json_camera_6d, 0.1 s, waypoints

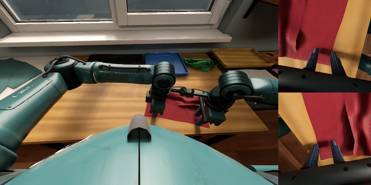R 249 111 436, 0 62 78, 21 -77 61, 30. L 71 81 460, 0 62 78, -20 77 -61, 30. Base. Head 0 52. Camera 432, 0 -62 -78
{"right": {"position": [0.249, 0.111, 0.436], "rotation": [-0.978, -0.160, 0.130, 0.206, -0.767, 0.608], "gripper": 0.030}, "left": {"position": [0.071, 0.081, 0.460], "rotation": [0.980, 0.157, -0.125, -0.201, 0.765, -0.612], "gripper": 0.030}, "base": [0.000, 0.000, 0.000], "head": [0.001, 0.899]}

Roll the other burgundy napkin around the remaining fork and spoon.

{"right": {"position": [0.249, 0.116, 0.442], "rotation": [-0.978, -0.160, 0.130, 0.206, -0.766, 0.608], "gripper": 0.030}, "left": {"position": [0.071, 0.086, 0.466], "rotation": [0.980, 0.157, -0.125, -0.201, 0.765, -0.612], "gripper": 0.030}, "base": [0.000, 0.000, 0.000], "head": [0.001, 0.887]}
